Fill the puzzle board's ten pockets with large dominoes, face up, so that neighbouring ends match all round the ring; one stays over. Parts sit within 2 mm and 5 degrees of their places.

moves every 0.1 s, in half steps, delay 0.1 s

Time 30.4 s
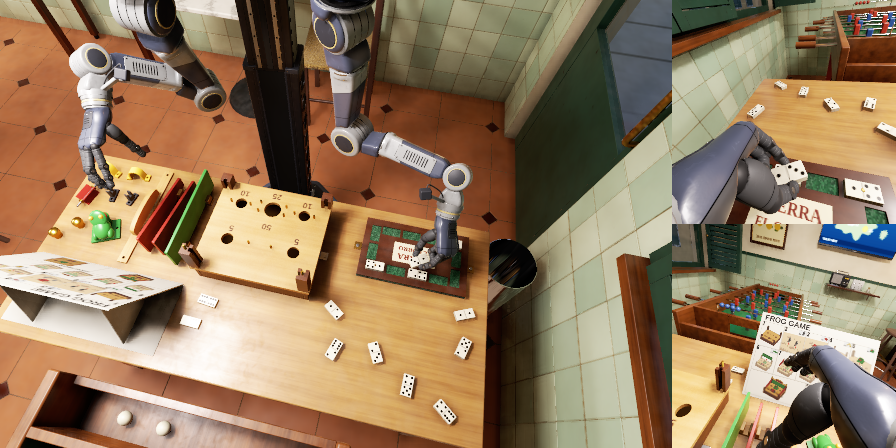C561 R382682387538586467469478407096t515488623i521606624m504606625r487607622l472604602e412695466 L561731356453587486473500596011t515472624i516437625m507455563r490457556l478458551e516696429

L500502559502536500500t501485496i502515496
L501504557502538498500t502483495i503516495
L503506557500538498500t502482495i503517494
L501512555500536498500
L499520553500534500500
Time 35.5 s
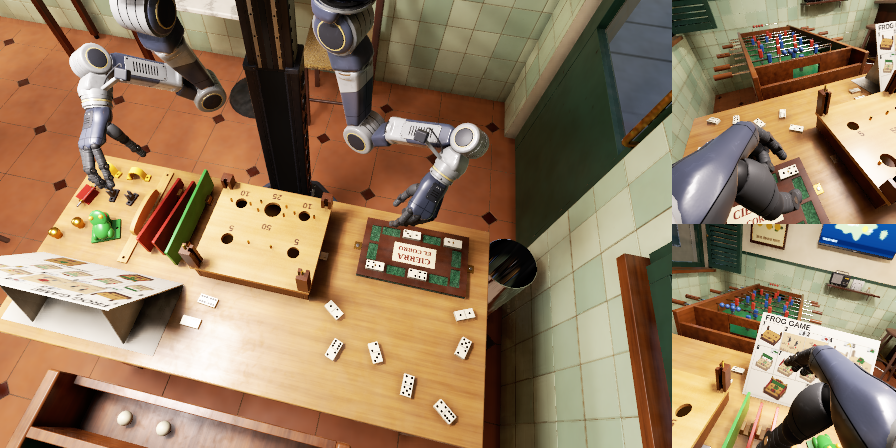C561 R382682387538587467469478407096t515488623i521606624m504606625r487607622l472604602e412695466 L536699369451586513524500597026t515482624i515424625m507456574r490459566l479460559e523696430

L404470468500506502500
L404478468500506502500
L402486467500504502500
L400492467500504502500
L400496467500504502500
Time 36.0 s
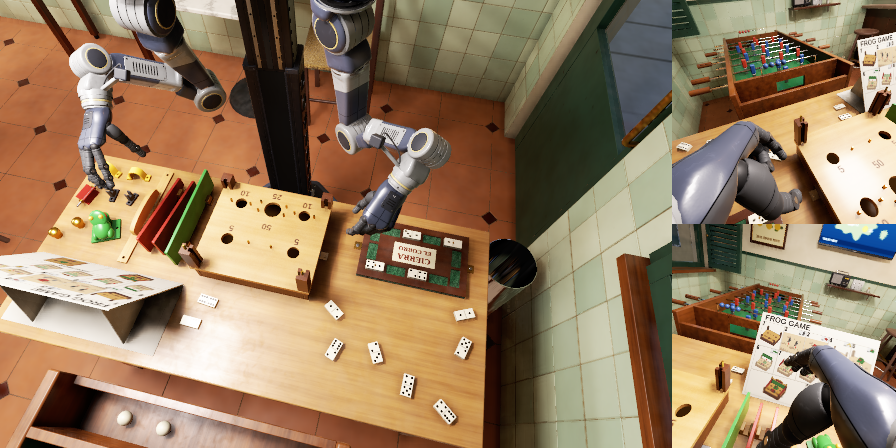C561 R381682387538587467469478407096t515488623i521606624m504606625r487607622l472604602e412695466 L509694359451586516529499596026t515482624i515424625m507456574r490459566l479460559e518697430

L402498466500504502500
L402498466500504502500
L402498467498506502500
L402500466498504502500
L402502466500504502500
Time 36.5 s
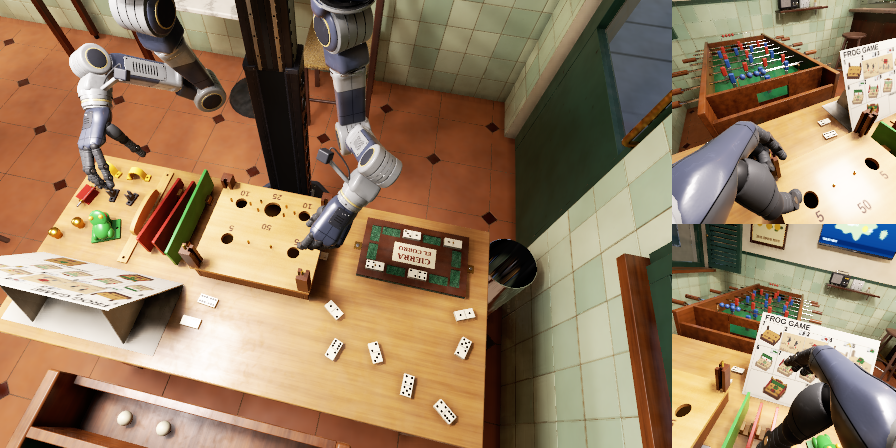C561 R381682387538586467469478407096t515488623i521606624m504606625r487607622l472604602e412695466 L485693350451585518534499594026t515482624i515424625m507456574r490459566l479460559e517696427

L402504466500504502500
L402508466498504502500
L402514466498504502500e503488458
L404520466500504502500e499486455
L409528465500504500500
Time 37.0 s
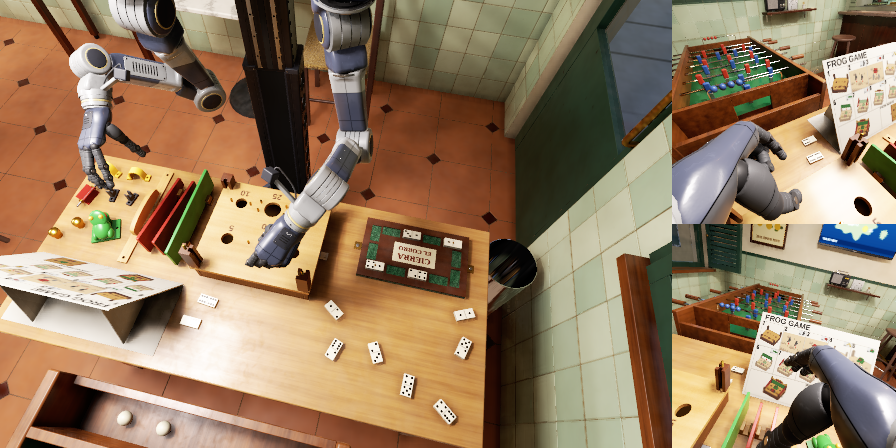C561 R381682387538586467469478407096t515488623i521606624m504606625r487607622l472604602e412695466 L457696340450584521538499592026t515482624i515424625m507456574r490459566l479460559e517694417

L410536467
L414548467498502502500
L420558470498504502500
L431570474
L441580478500502502500
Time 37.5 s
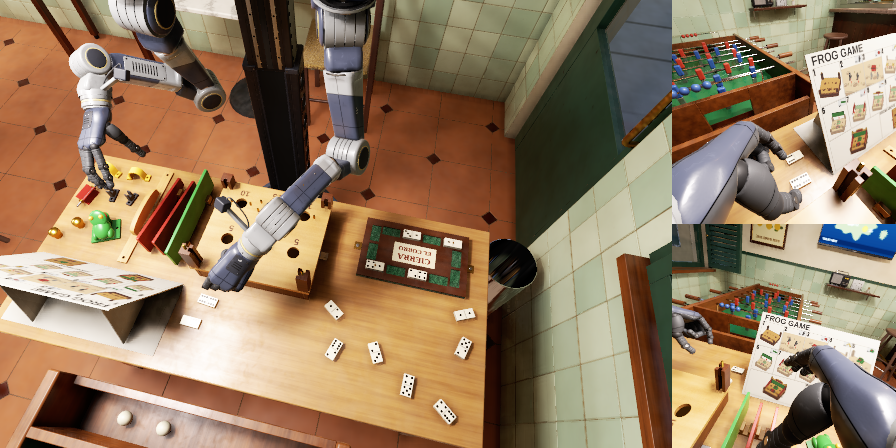C561 R381682387538586467469478407096t515488623i521606624m504606625r487607622l472604602e412695466 L431711331451584524542499591026t515482624i515424625m507456574r490459566l479460559e511690405

L454590482
L468596485
L479594490498500500500
L491588494
L498570498
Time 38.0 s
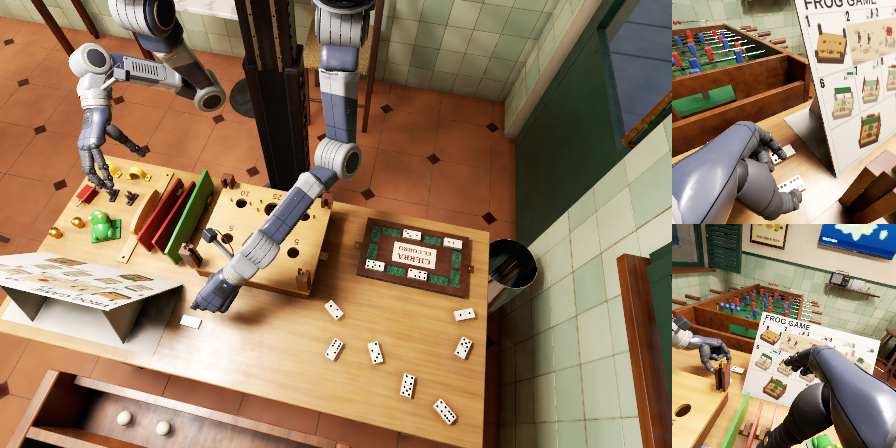C561 R381682387538586467469478407096t515488623i521606624m504606625r487607622l472604602e412695466 L422736328451584525544499590026t515482624i515424625m507456574r490459566l479460559e505688402

L504550499
L504526499
hold
hold
hold
hold
